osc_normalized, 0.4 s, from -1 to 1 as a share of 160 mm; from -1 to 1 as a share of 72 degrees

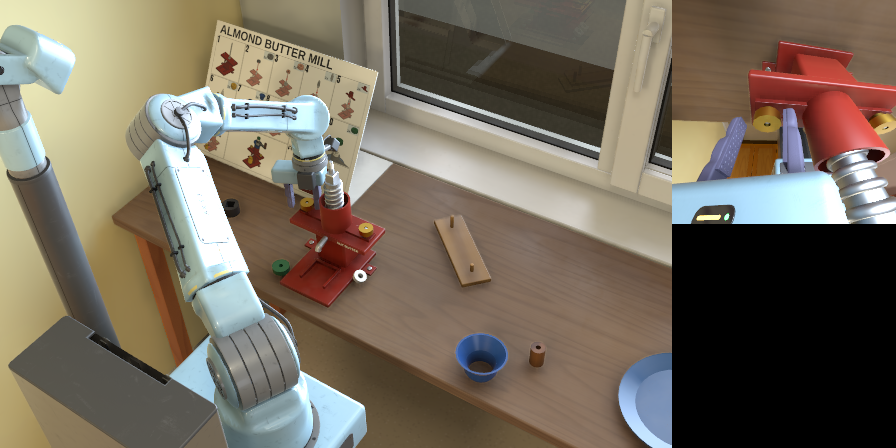R 521 245 124, -10 -9 -99, 37 -93 5, 45. Camera -475 -620 1295, 56 46 -68, 58 -81 -7

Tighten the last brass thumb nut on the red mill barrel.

[0.052, 0.059, 0.003, 0.001, 0.001, 0.666, -0.24]
